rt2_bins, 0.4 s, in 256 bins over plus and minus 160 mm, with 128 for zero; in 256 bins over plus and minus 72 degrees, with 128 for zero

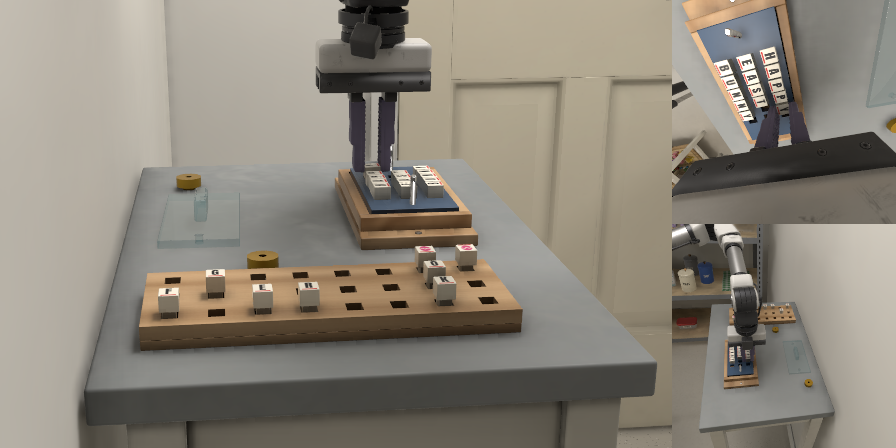R 535 -351 913, 0 -1 -100, 93 -36 0, 15. Base. Camera 1052 553 1168, -44 -84 -30, -88 47 0

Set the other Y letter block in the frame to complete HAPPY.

0 128 128 125 128 128 128 185 128 128 128
